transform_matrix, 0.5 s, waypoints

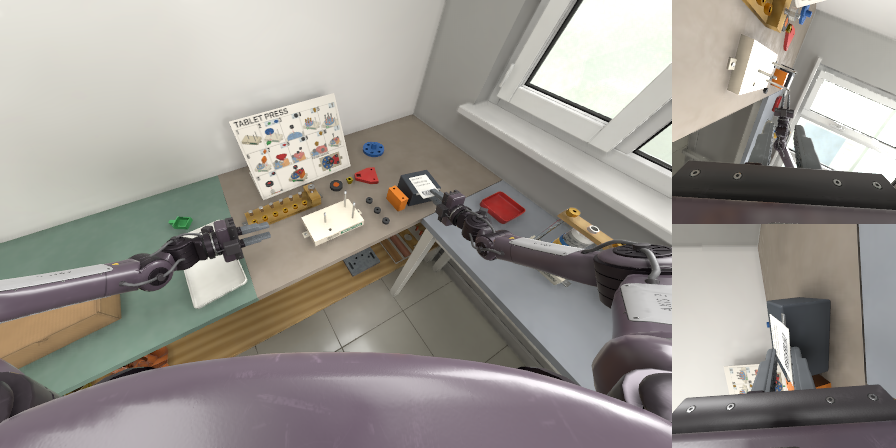R 694 -359 85, 92 27 -29, -28 -8 -96, 17. L 486 203 159, 46 -87 -20, 35 -3 94, 24. Base. Head 0 54. Camera 129 0 694, 58 0 -81, 0 -100 0
right matrix: 0.282 -0.280 0.918 0.694 -0.959 -0.082 0.270 -0.359 0.000 -0.957 -0.291 0.085; gripper: 0.017
left matrix: 0.819 0.346 0.458 0.486 0.499 -0.034 -0.866 0.203 -0.284 0.938 -0.200 0.159; gripper: 0.024
base: 0.000 0.000 0.000
head: 0.000 0.948

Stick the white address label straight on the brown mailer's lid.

right matrix: 0.282 -0.281 0.917 0.694 -0.959 -0.082 0.270 -0.359 -0.001 -0.956 -0.293 0.085; gripper: 0.010
left matrix: 0.819 0.345 0.458 0.485 0.499 -0.034 -0.866 0.203 -0.284 0.938 -0.200 0.160
